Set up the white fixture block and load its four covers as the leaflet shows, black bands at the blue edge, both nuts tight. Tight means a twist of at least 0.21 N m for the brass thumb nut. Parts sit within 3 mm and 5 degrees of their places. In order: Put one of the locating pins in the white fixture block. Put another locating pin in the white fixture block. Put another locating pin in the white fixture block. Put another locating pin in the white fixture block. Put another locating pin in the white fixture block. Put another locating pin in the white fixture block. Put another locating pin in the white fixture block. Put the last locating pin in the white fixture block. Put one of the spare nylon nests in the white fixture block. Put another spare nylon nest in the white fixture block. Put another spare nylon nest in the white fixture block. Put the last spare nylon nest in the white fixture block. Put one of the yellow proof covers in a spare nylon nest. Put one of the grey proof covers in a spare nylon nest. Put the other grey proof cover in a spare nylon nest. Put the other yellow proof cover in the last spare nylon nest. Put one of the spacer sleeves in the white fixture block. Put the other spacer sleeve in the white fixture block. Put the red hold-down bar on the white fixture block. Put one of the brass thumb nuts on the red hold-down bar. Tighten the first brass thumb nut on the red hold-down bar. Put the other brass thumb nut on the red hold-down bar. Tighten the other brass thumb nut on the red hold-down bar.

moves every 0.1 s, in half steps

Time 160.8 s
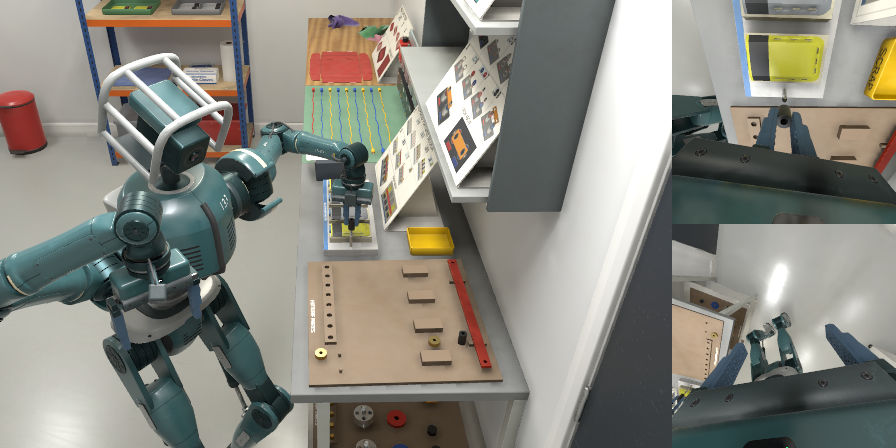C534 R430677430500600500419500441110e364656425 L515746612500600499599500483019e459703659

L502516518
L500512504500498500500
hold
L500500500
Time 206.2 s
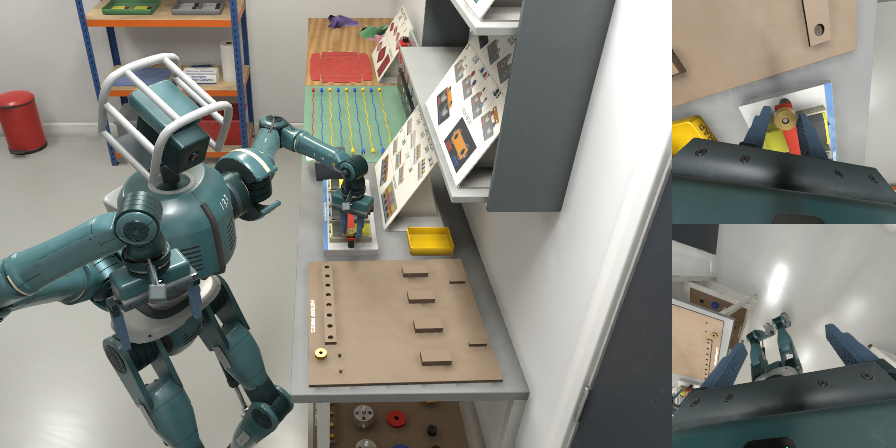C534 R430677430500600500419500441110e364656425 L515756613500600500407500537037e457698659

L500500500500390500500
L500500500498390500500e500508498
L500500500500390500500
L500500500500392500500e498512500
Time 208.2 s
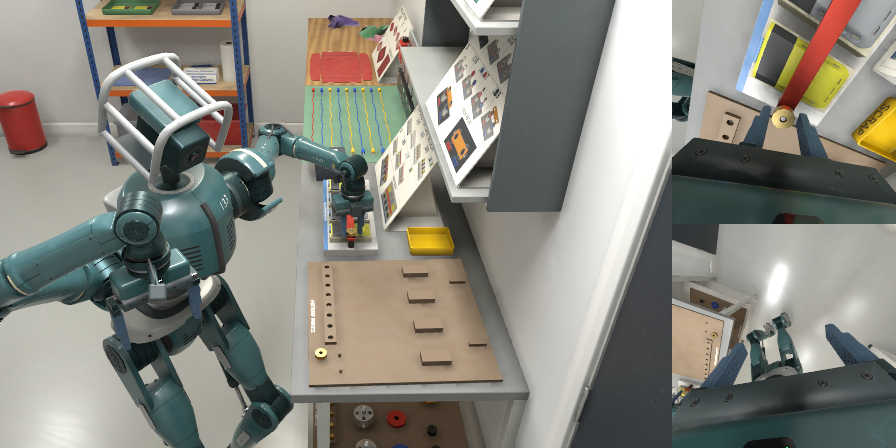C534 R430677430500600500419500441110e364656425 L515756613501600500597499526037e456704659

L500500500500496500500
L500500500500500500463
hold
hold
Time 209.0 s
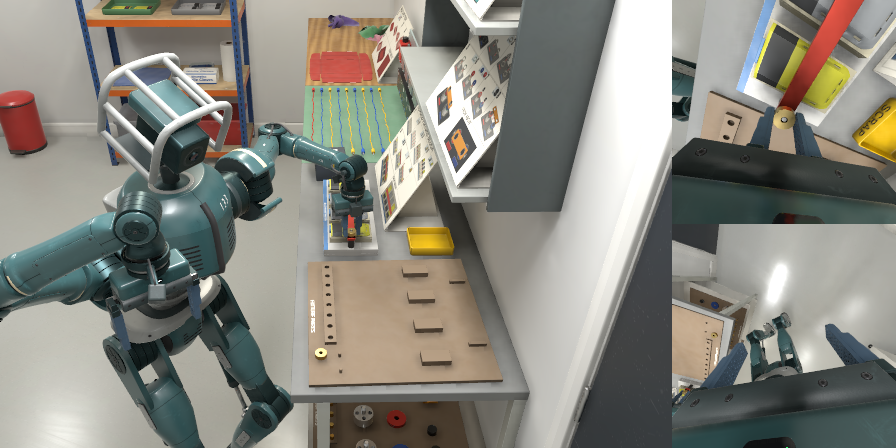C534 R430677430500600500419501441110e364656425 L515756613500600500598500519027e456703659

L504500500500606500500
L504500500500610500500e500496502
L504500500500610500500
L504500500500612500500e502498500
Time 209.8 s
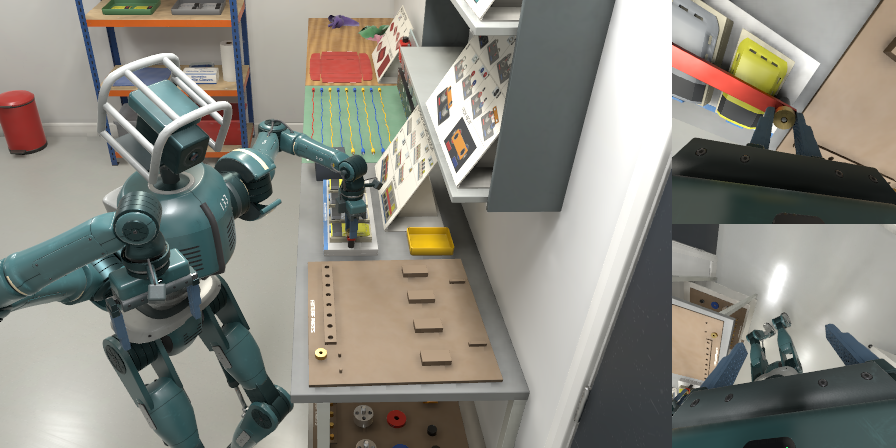C534 R430677430500600500419501441110e364656425 L515756613500600500521500402027e457701659

L506502499500612498500
L506502499498612500500e502498500
L506502499498612500500
L506502499498612498500e502498498
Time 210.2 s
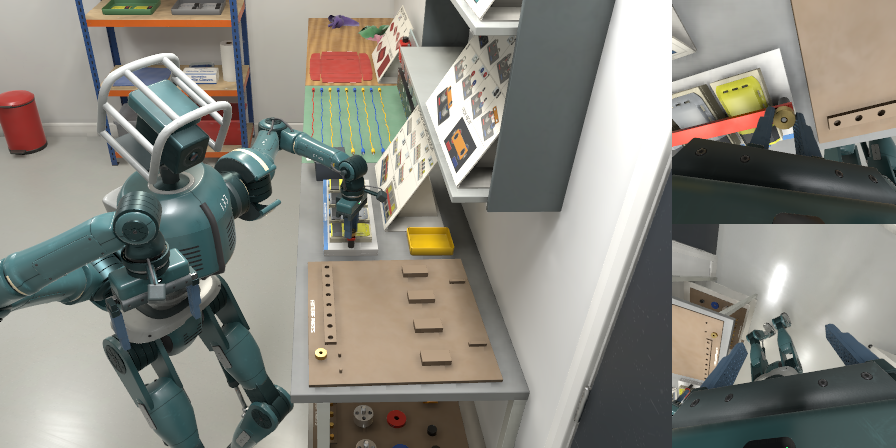C534 R430677430500600500419501441110e364656425 L515756613500600501446500416027e457699659

L504502496498612498500
L504502496498612500500e504498498
L504502496498612500500
L504502496498612500500e504498498
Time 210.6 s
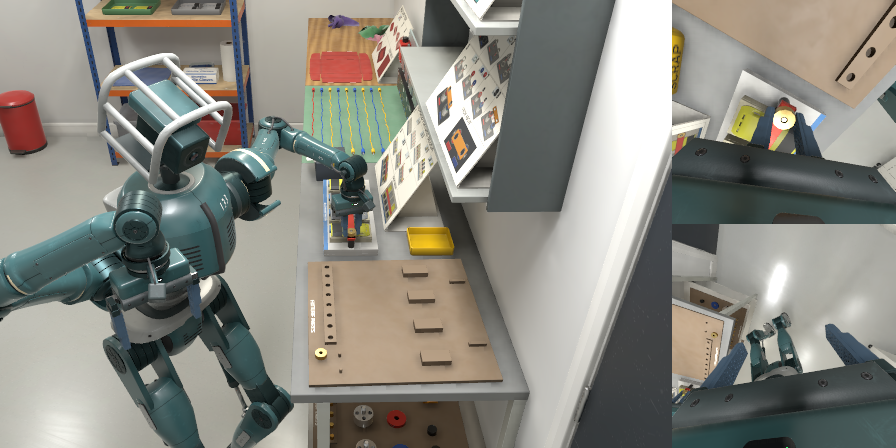C534 R430677430500600500419500441110e364656425 L515757613500600501402500479027e457698659

L504502496498612500500
L504502496498612500500e504498498
L502502496498612500500
L502502496500612500500e504498498
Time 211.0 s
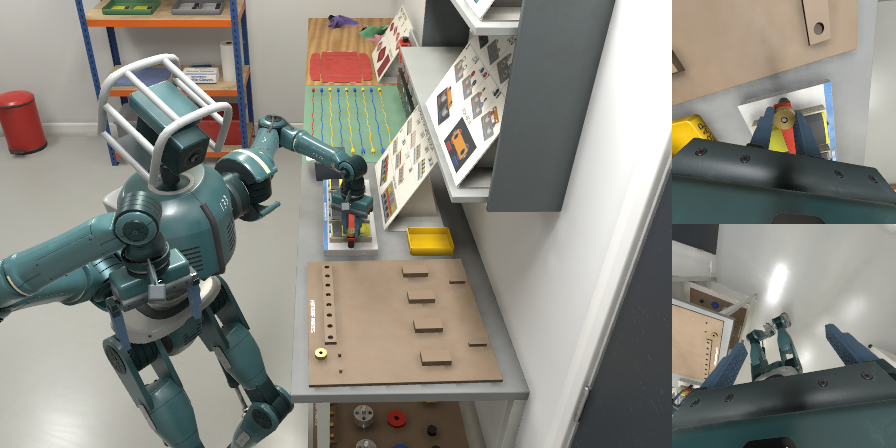C534 R430677430500600500419500441110e364656425 L515757613501600501416500554027e457697659

L502502496500612500500
L502502496500614500500e504498498
L502502496500612502500
L502502498500612502500e504496500
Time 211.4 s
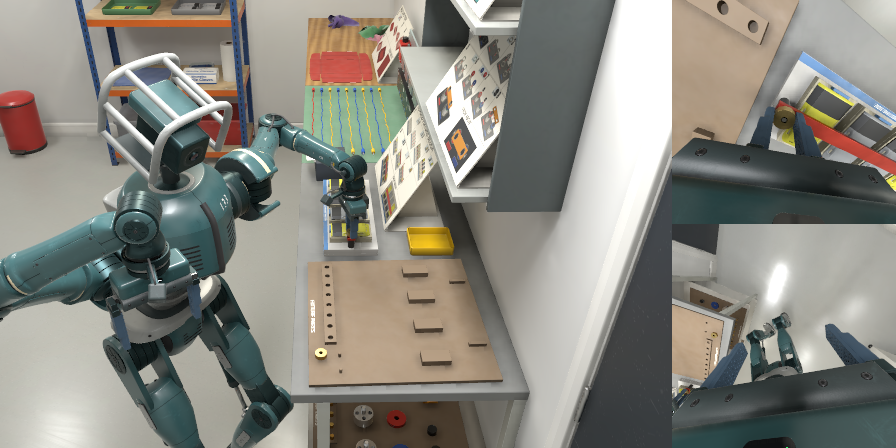C534 R430677430500600500419500441110e364656425 L515757613501600501470500595027e457696659

L502502498500612500500
L502502498500604500500e498498500
L502502498500568500500
L502502498500528500500
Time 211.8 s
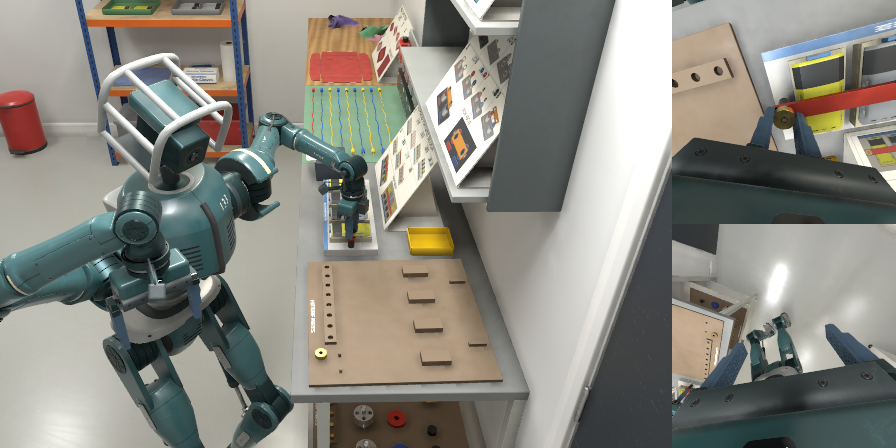C534 R430677430500600500419500441110e364656425 L515757613501600501545499589027e457695659

hold
L502502498500502500500
L502502500500502500514
L502502500500502500510
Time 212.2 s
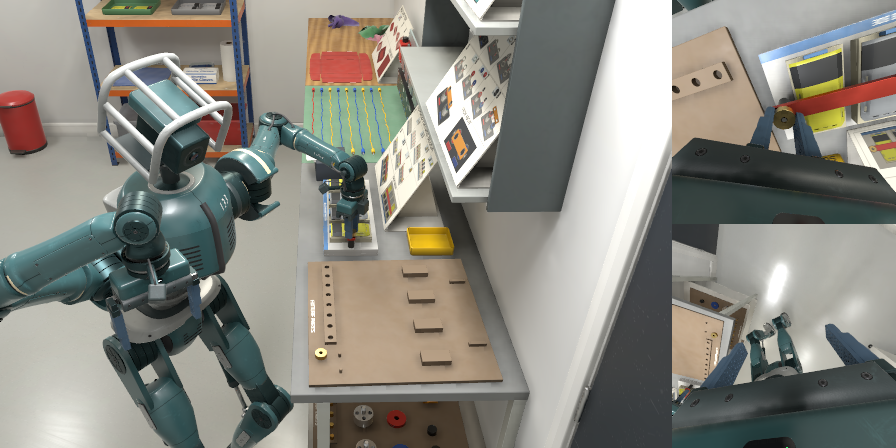C534 R430677430500600500419500441110e364656425 L515757613501600500547499588031e457695659

hold
hold
L500500500500492500500
L500500500500456500500
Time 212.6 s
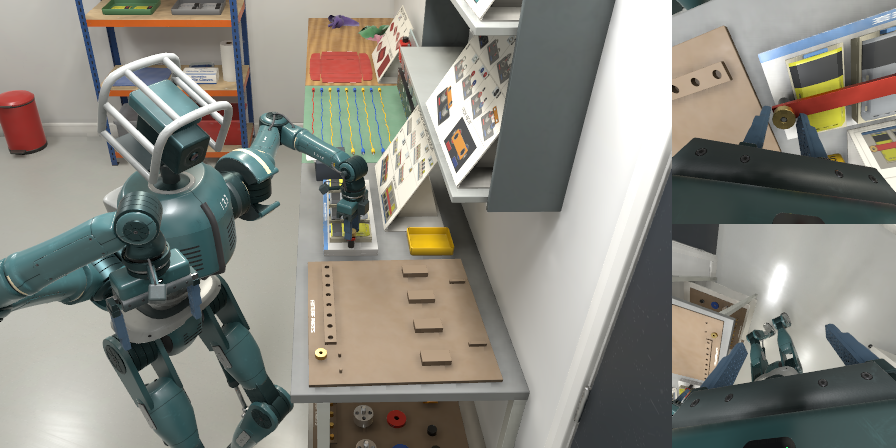C534 R430677430500600500419500441110e364656425 L515757613501600501547499588037e457695659

L500500500500416500500e496506502
L500498500500396500500
L500500500500392500500e500506500
L500500500500390500500e500506500
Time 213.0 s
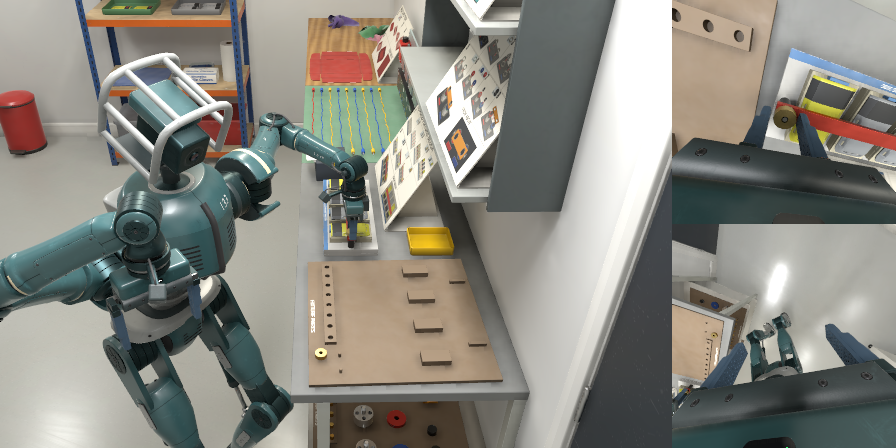C534 R430677430500600500419500441110e364656425 L515757613500600501491499600037e457696659

L500500500500390500500
L500500500500390500500e496508502
L500500500500390500500
L500500500500390498500e500508498
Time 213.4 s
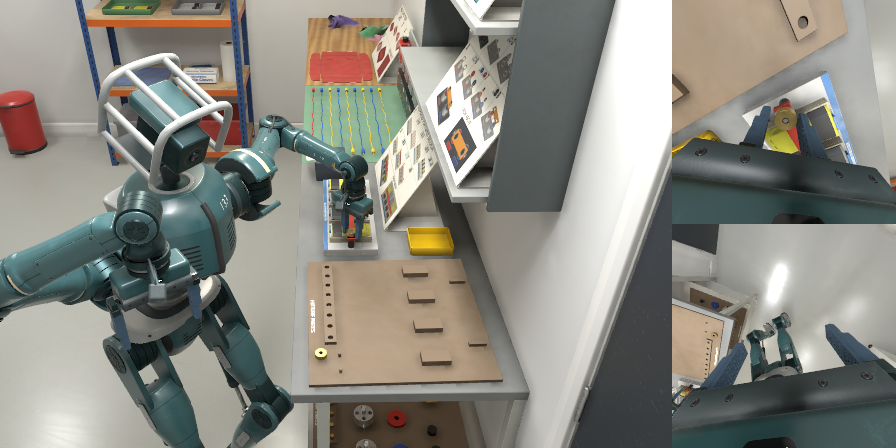C534 R430677430500600500419500441110e364656425 L515757613500600500417500556037e457697659

L500500500500390500500
L500500500500390500500e500506500
L500500500500390500500
L500500500500390498500e496512500
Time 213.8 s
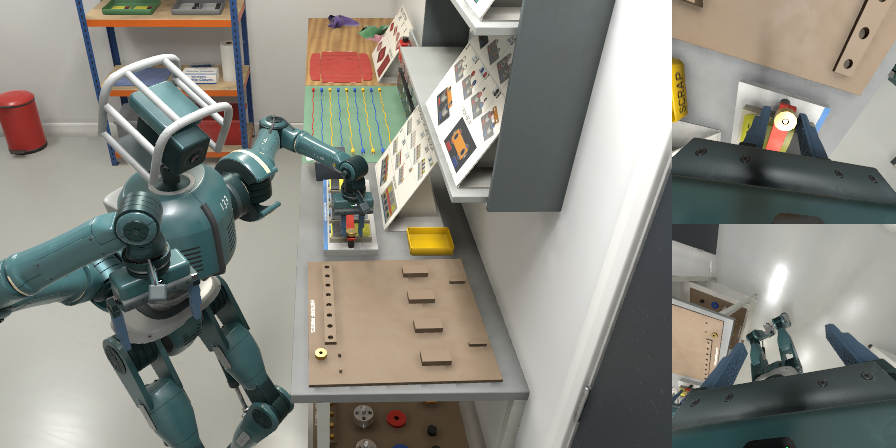C534 R430677430500600500419500441110e364657425 L515757613500600501402500481037e457698659

L500500500500390498500
L500500500500392500500e500506500
L500500500500392500500
L500500498500390500500e500508500
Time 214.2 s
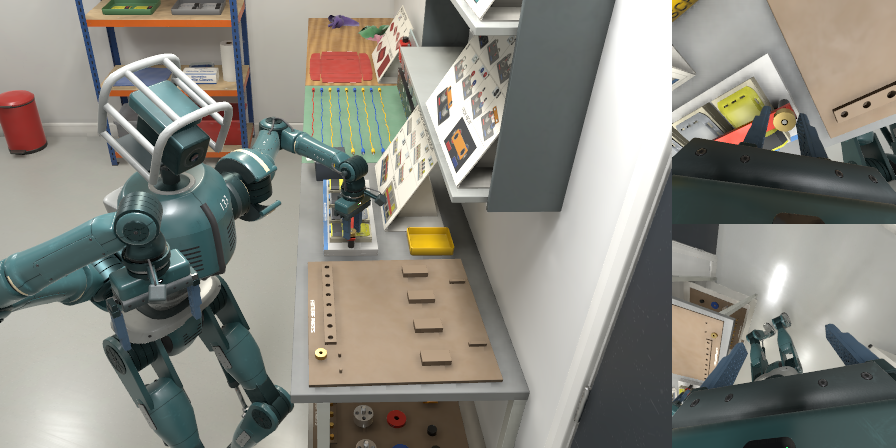C534 R430677430500600500419500441110e364656425 L515757613500600501444501417037e457699659

L500500500500390500500
L500500500500390500500e496510502
L500500500500390500500
L500500500500390498500e496512500
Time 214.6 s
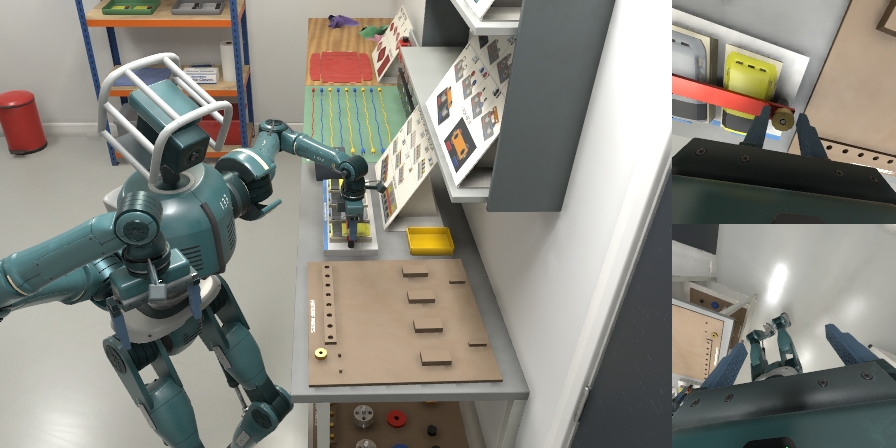C534 R430677430500600500419500441110e364656425 L515757613500600500519500402037e457701659

L500500500500390500500
L500500500500390500500e500506500
L500500500500390500500e502508498
L500500500500392500500
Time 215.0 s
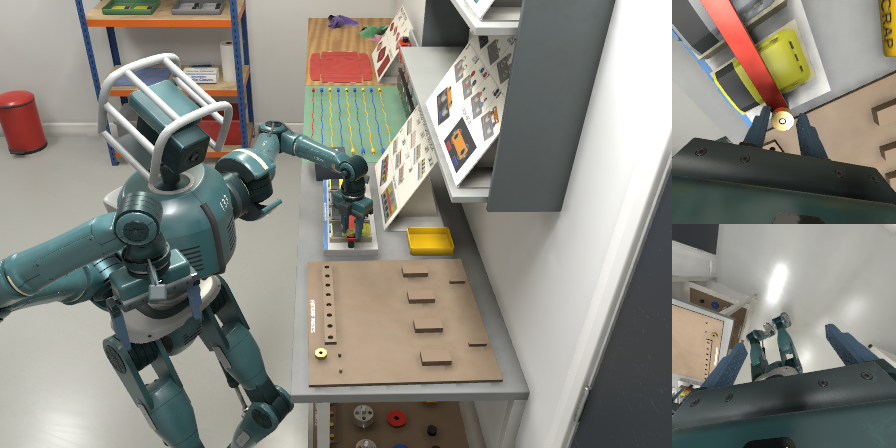C534 R430677430500600500419500441110e364656425 L515757613500600500583500444037e457702659

L500500500500390500500e498510500
L500500500500390500500
L500500500500398500500e498510500
L500500500500434500500
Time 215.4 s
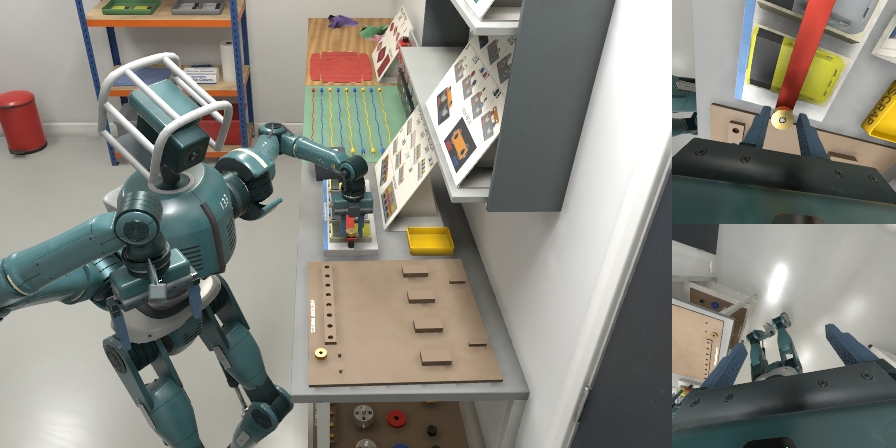C534 R430677430500600500419500441110e364656425 L515757613500600500598499517037e456704659

hold
L500500500500496500500
L500500500500500500463
hold
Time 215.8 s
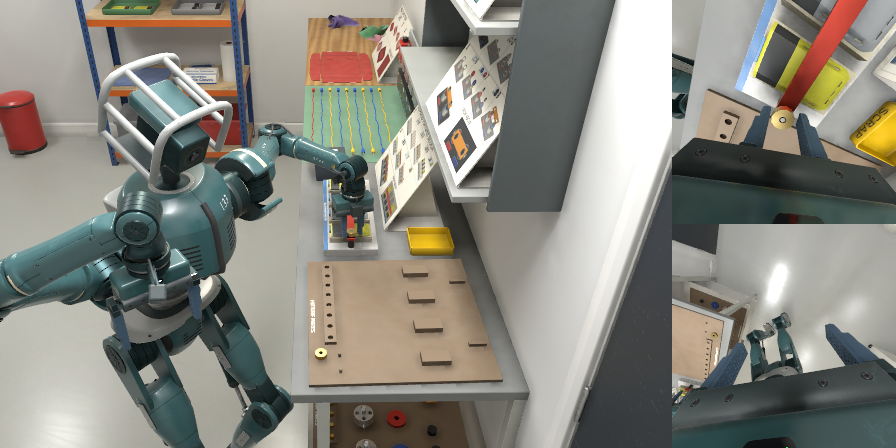C534 R430677430500600500419500441110e364656425 L515757613501600500596499529033e456704659

hold
hold
L504500500500508500500
L504500500500544500500
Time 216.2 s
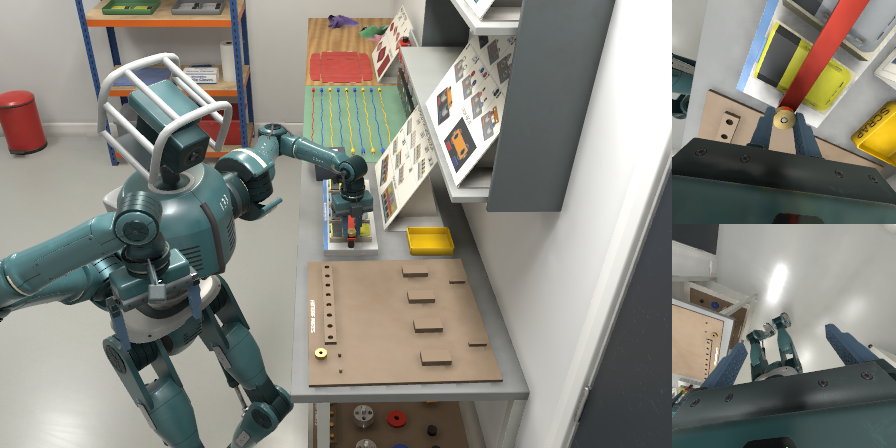C534 R430677430500600500419500441110e364656425 L515757613500600500596500527027e456704659

L504500500500584500500e500496502
L504500500500606500500
L504500500500610500500e500494502
L504500500500612500500
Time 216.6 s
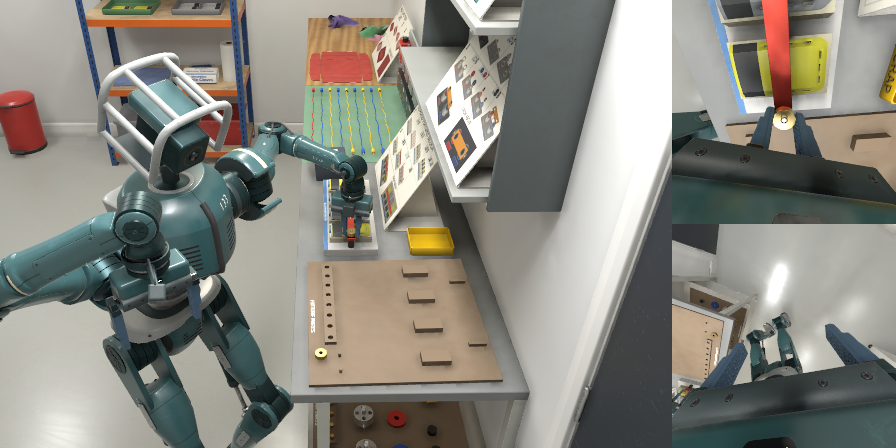C534 R430677430500600500419500441110e364656425 L515757613500600500596500472027e456703659

L504500500500612500500e502496500
L504500500500612500500
L504500500500612500500e502496500
L504500498500612500500
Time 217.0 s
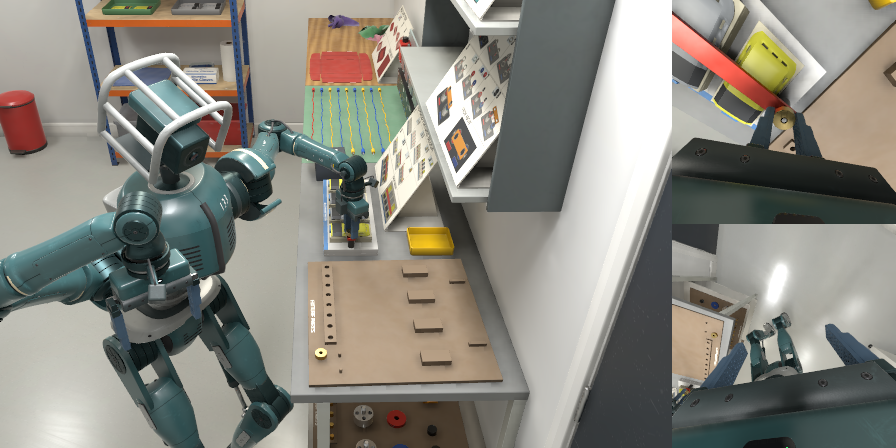C534 R430677430500600500419501441110e364656425 L515757613500600500548500412027e456701659

L504500498500612500500e504492500
L506500499500612500500
L506500499500612500500e504496500
L504500498498612500500
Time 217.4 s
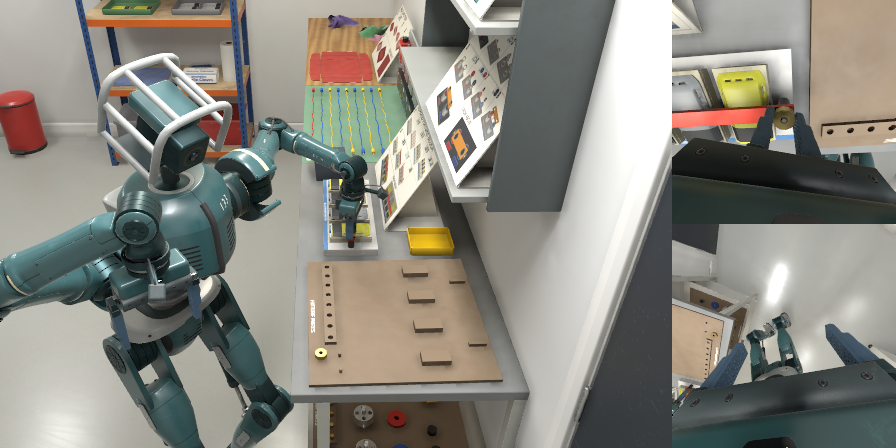C534 R430677430500600500419501441110e364656425 L515757613500600501463501407027e457699659

L504500498498614500500e500498500
L504500498498612500500
L504500496498612500500e504498498
L504500496498612500500
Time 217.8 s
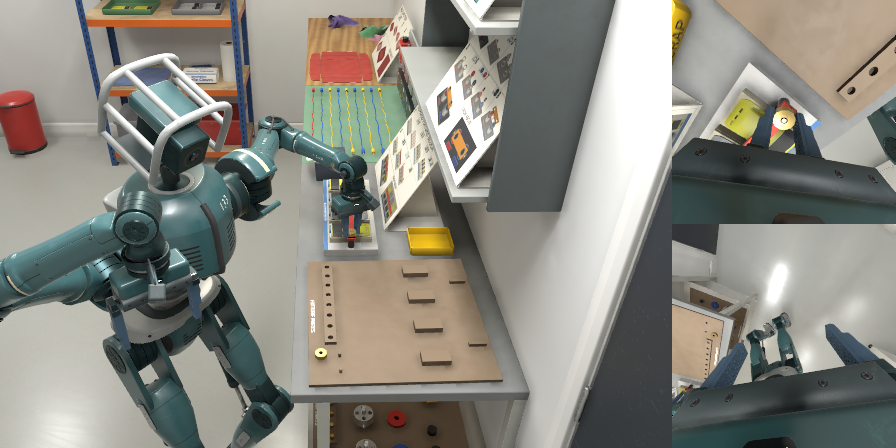C534 R430677430500600500419500441110e364656425 L515757613500600501408501461027e457698659

L504502496498612500500e502496500
L504502496498612500500
L504502496498612500500e504498498
L502502496500612500500
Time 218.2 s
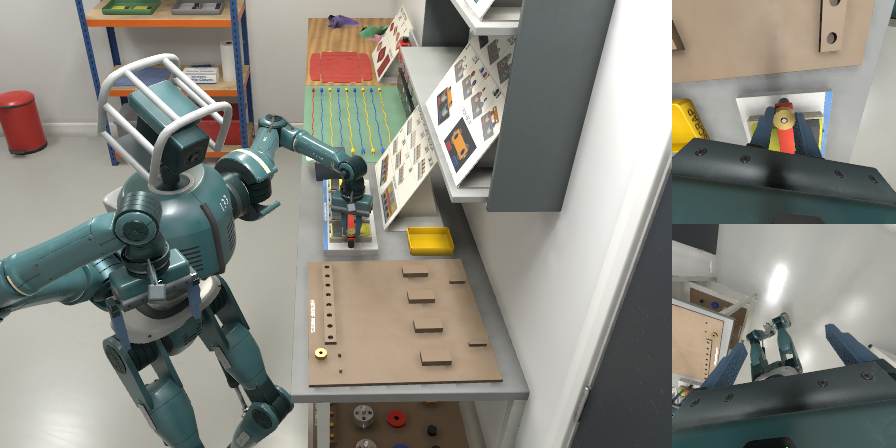C534 R430677430500600500419501441110e364656425 L515757613501600501407500537027e457697659

L502502496500612500500e500502500
L502502496500612502500
L502502498500612502500e504496500
L502502498500612500500
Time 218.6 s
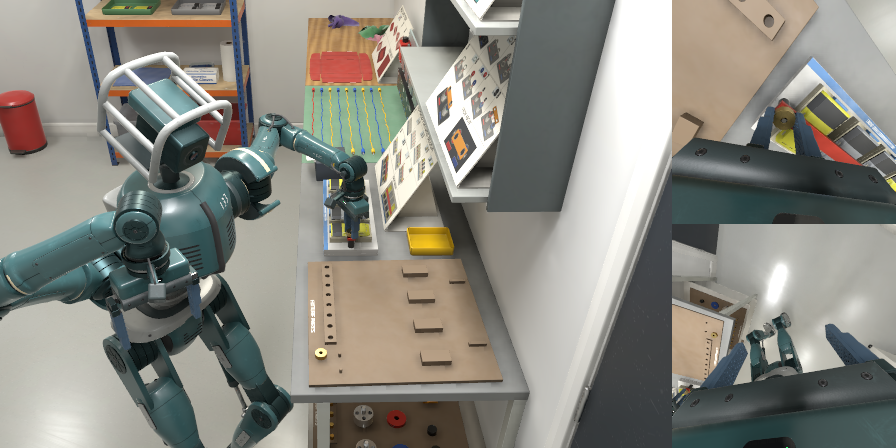C534 R430677430500600500419500441110e364656425 L515757613501600501461500592027e457696659

L502502498500612500500e502494500
L502502498500612500500
L502502498500604500500e504498500
L502502498500568500500
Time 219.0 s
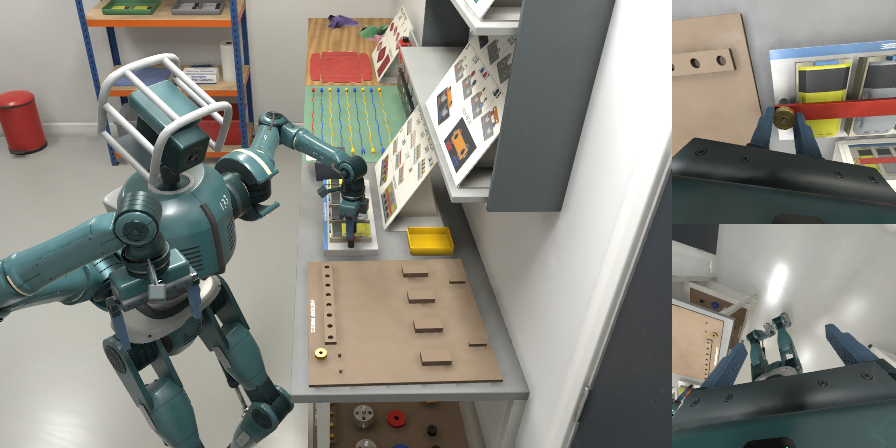C534 R430677430500600500419501441110e364656425 L515757613501600500536499593027e457695659

L502502498500528500500
hold
hold
L502502498500502500514
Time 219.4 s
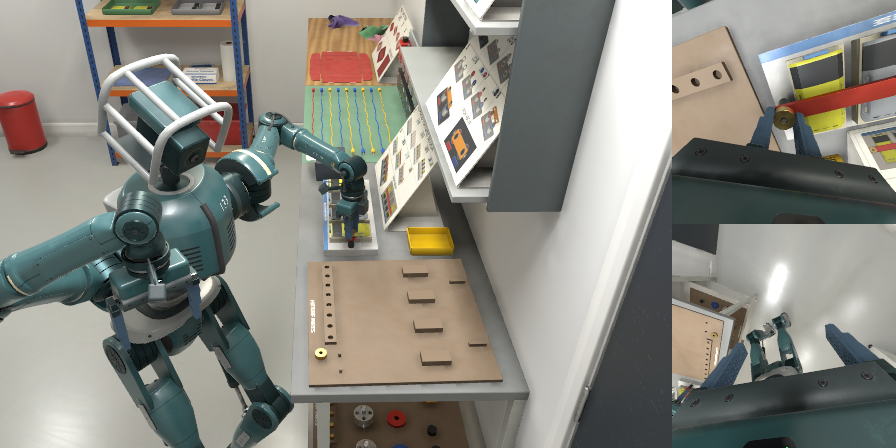C534 R430677430500600500419501441110e364656425 L515757613501600500547499588027e457695659

L502502498500502500510
hold
hold
L500498502500476500500
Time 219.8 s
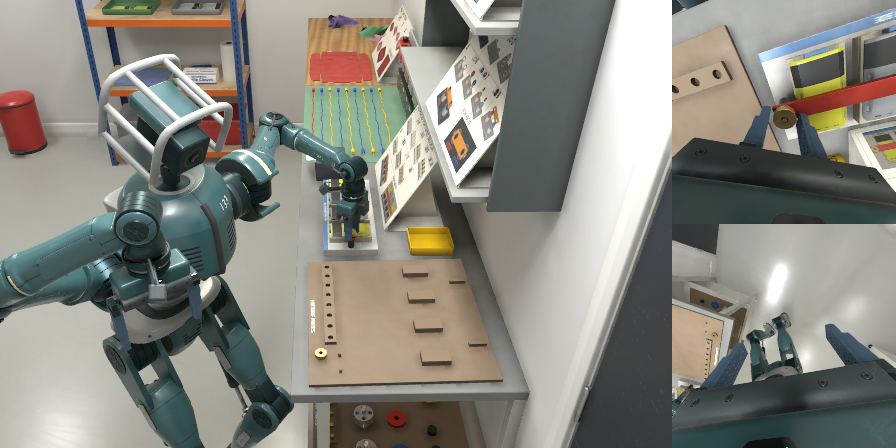C534 R430677430500600500419500441110e364656425 L515757613501600500546499589037e457695659

L500500502500434500500e502504500
L500500500500404500500
Re500500498 L500500500500392500500e500508500
L500500500500390500500
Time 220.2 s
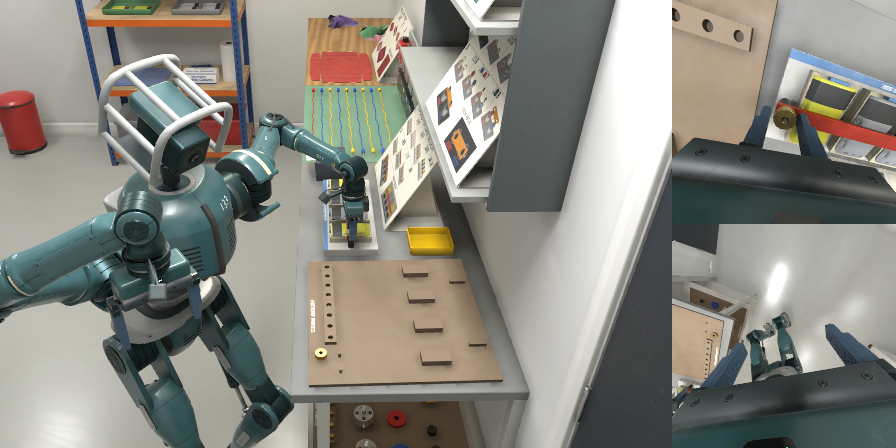C534 R430677430500600500419500441110e364657425 L515757613500600501481499598037e457696659

L500500500500390500500e500506500
L500500500500390500500
L500500500498390500500e496508500
L500500500500390500500
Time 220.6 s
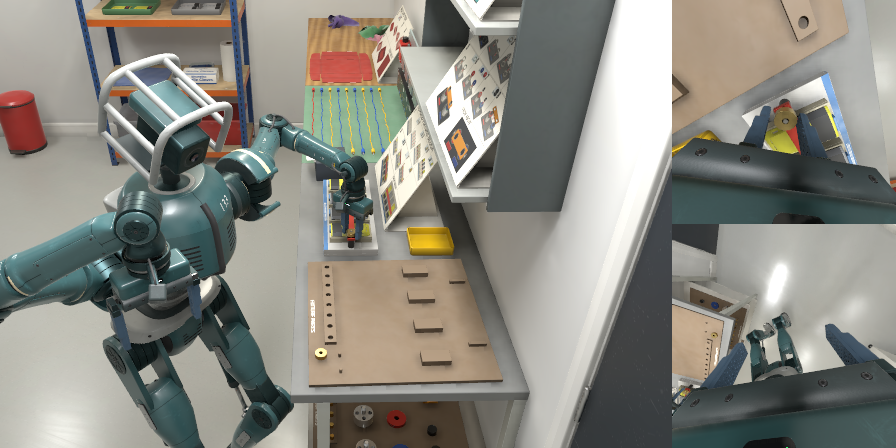C534 R430677430500600500419500441110e364656425 L515757613500600500417500556037e457697659

L500500500500390500500e496510502
L500500500500392500500
L500500500500390498500e496512500
L500500500500390500500
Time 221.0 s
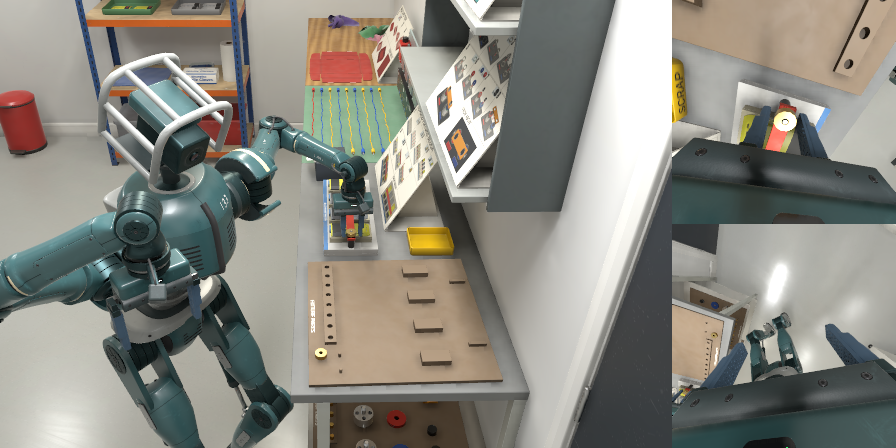C534 R430677430500600500419500441110e364656425 L515757613501600500402501481037e457698659

L500500500500390500500e500506500
L500500500500390500500
L500500498500392500500e500506500
L500500500500390500500e496510502
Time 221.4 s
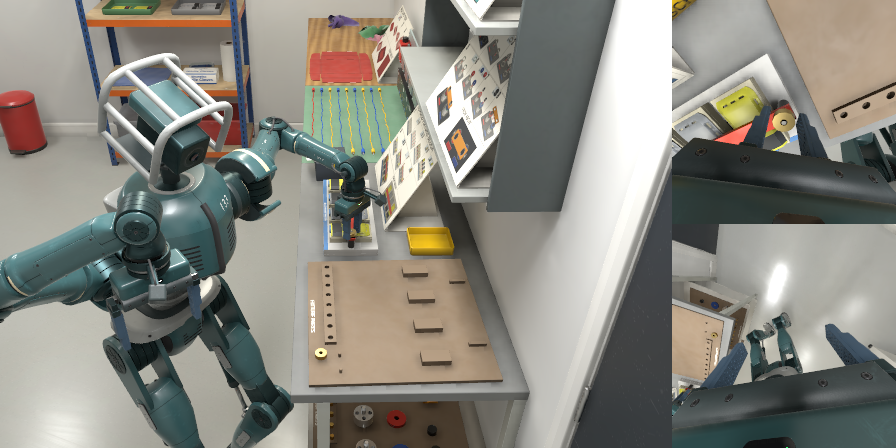C534 R430677430500600500419500441110e364656425 L515757613500600500444500417037e457699659

L500500500500390500500
L500500500500390500500e498510500
L500500500500392500500
L500500500500392500500e498510500
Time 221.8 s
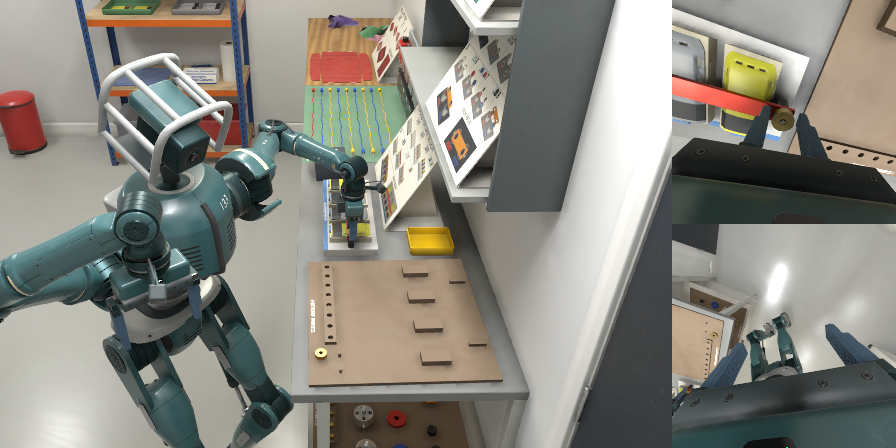C534 R430677430500600500419500441110e364656425 L515757613500600500509500400037e457701659

L500500500500390500500
L500500500500390500500e498508500
L500500500502390500500
L500500500502414500500e504508498
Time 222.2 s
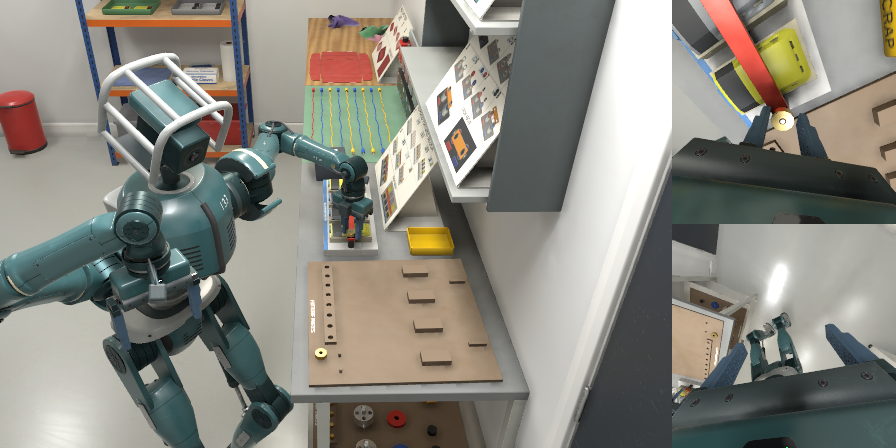C534 R430677430500600500419500441110e364656425 L515757613500600501582500443037e456702659

L500500500500456500500
hold
hold
L500500500500500500463
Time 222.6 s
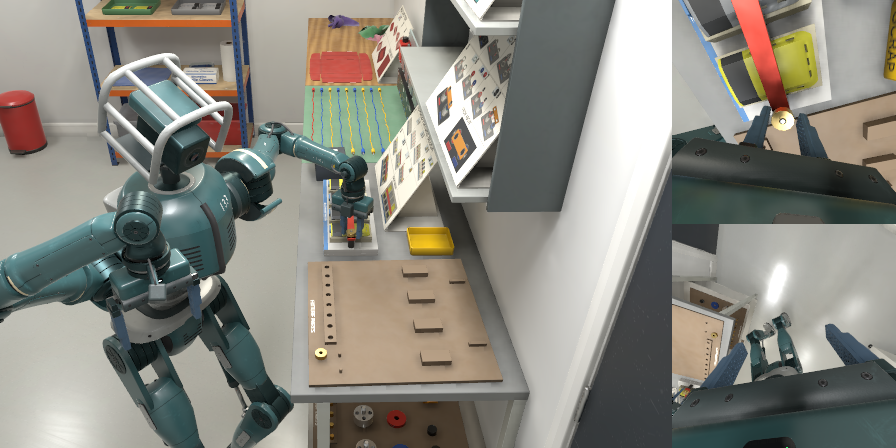C534 R430677430500600500419500441110e364656425 L515757613500600500588500453037e456703659

hold
hold
hold
L502500498500524500500
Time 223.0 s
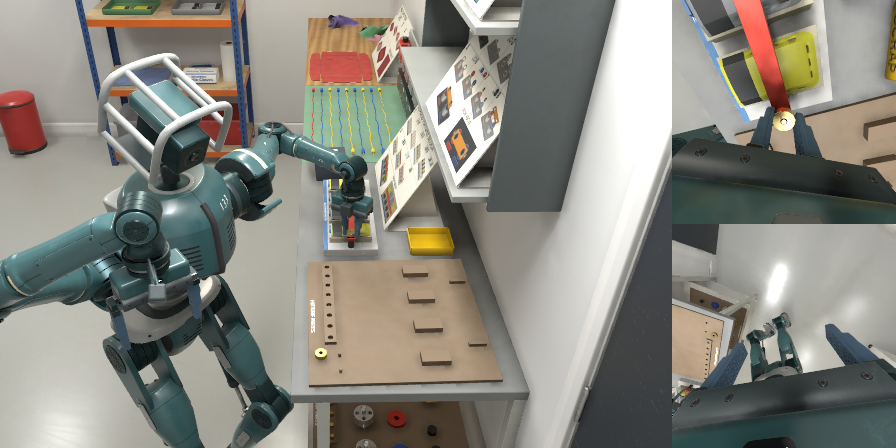C534 R430677430500600500419500441110e364656425 L515757613500600500588500453027e456703659

L502500498500566500500
L502500498500596500500e502496500
L502500498500608500500
L502500498500610500500e502496500
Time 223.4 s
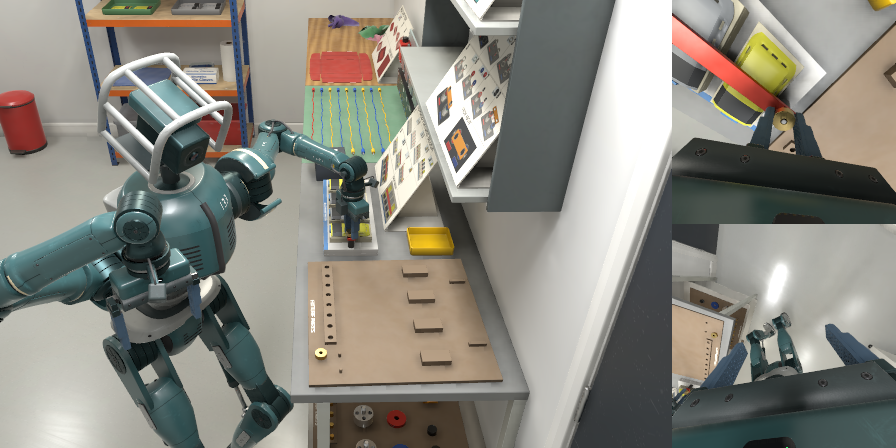C534 R430677430500600500419500441110e364656425 L515757613500600501540500408027e456701659

L502500498500610500500
L502500498500608500500e502494500
L502500498500610500500
L502500498500610500500e502494500
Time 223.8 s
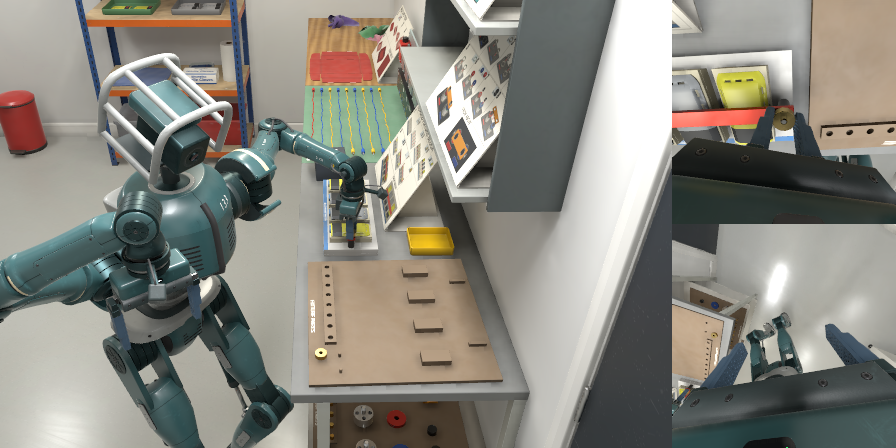C534 R430677430500600500419500441110e364656425 L515757613501600501474501403027e457700659

L502500498500610500500
L502500498500610500500e504498498
L502500498500610500500
L502500498500610500500e504498498
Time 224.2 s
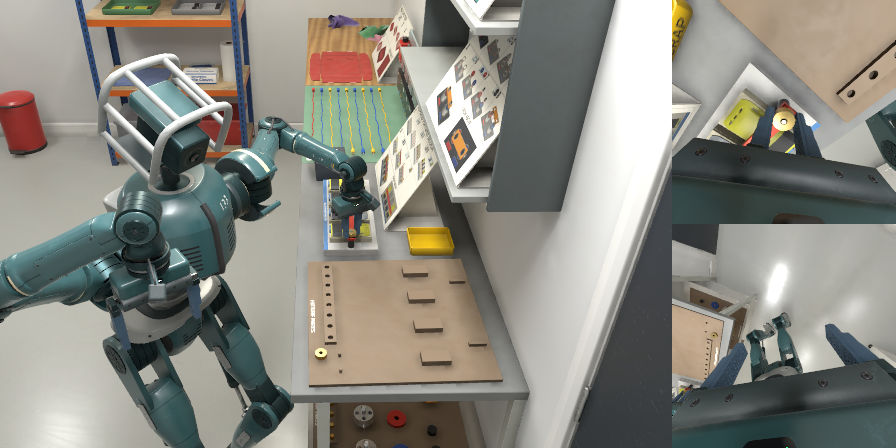C534 R430677430500600500419500441110e364657425 L515757613501600500414501449027e457699659

L502500498500610500500
L504500498500610500500e502498500
L504500498500610500500
L504500500500608500500e502494500
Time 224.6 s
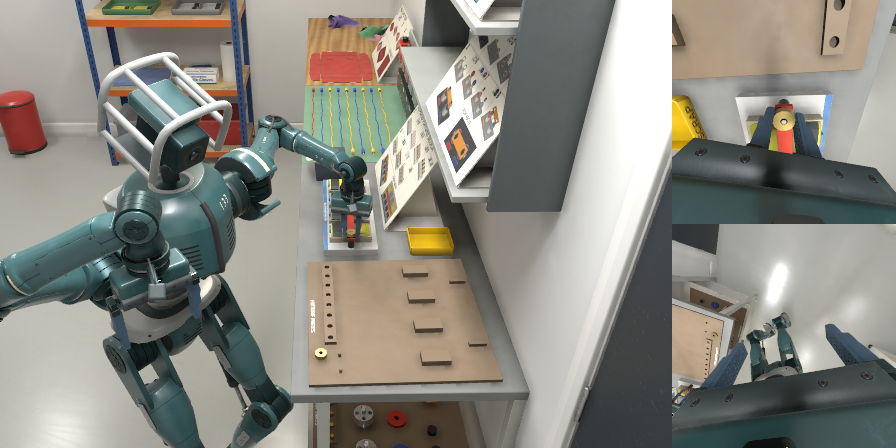C534 R430677430500600500419500441110e364656425 L515757613501600500403501524027e457698659

L504500498500610500500
L504500498500600500500e502500500
L504500498500582500500
L504500498500562500500
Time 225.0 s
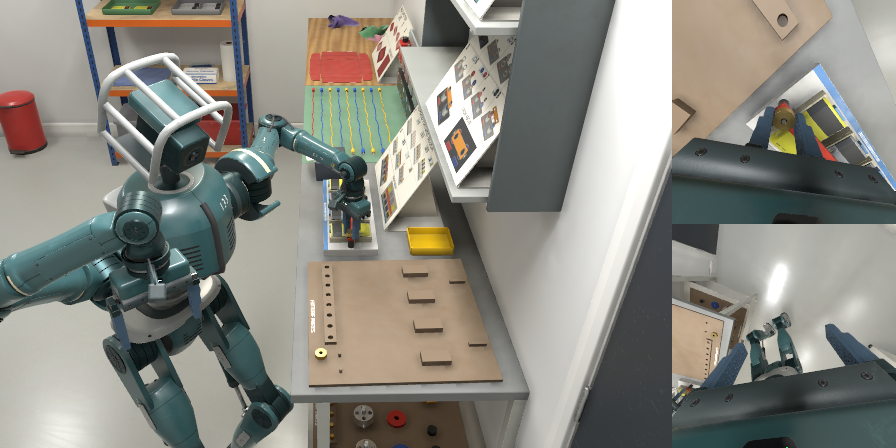C534 R430677430500600500419500441110e364656425 L515757613500600500439500579029e457697659

L504500498500544500500
L502500498500526500500
hold
L502500498500506498500
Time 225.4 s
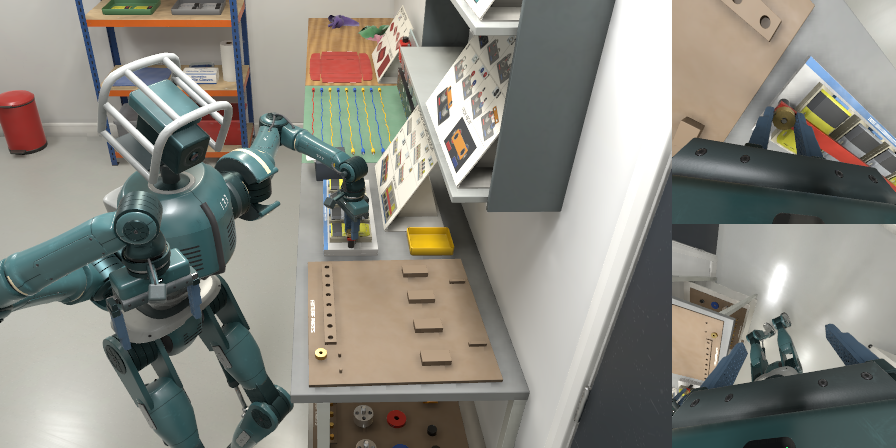C534 R430677430500600500419500441110e364656425 L515757613500600501456499590029e457696659

hold
hold
L502500498498502500514
L502500498498502500511
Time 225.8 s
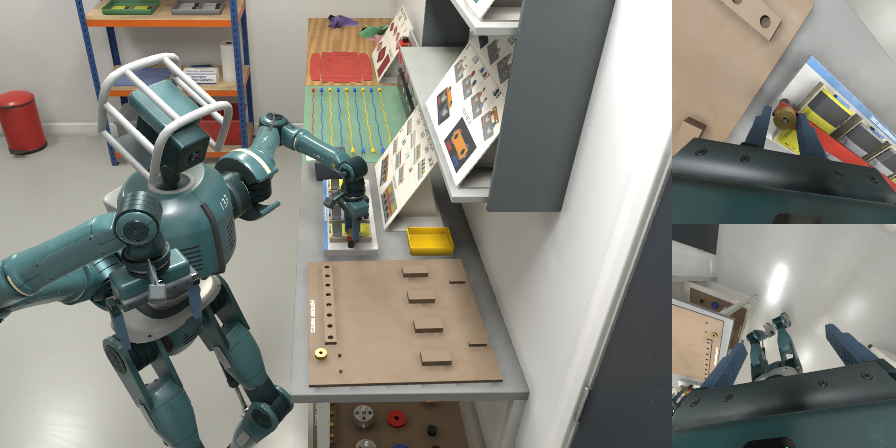C534 R430677430500600500419500441110e364656425 L515757613501600500457500590035e457696659

hold
hold
L500494500
L500482500
L499472490500496500500e506506499
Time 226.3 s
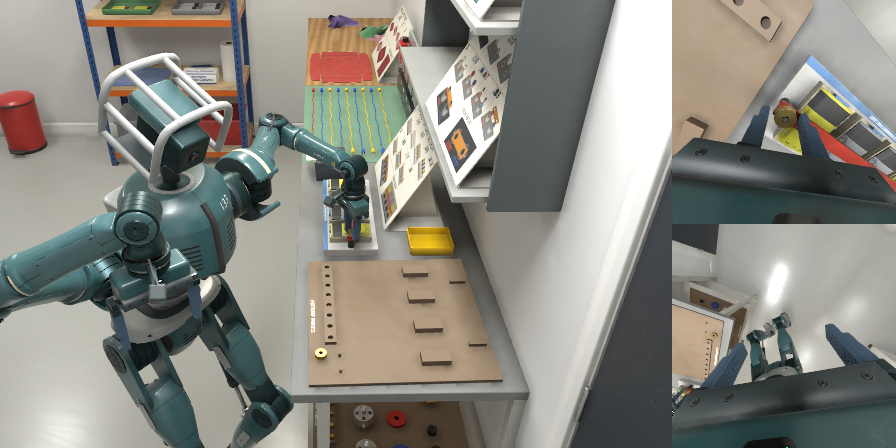C534 R430677430500600500419500441110e364656425 L515756613501600500457500590040e457696659

L499470476500488500500e521506496
L501476456500478500500e537506494
L503486440500468500500
L502496430500464500500
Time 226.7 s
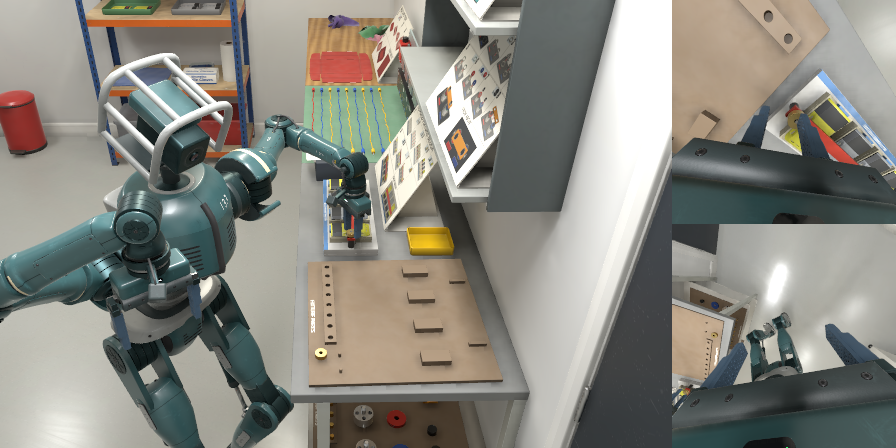C534 R430677430500600500419500441110e364656425 L516751605501600500444500583040e464697659

L503502426500462500500
L503502426500462500500
L500504428500462502500
L498506427500460502500
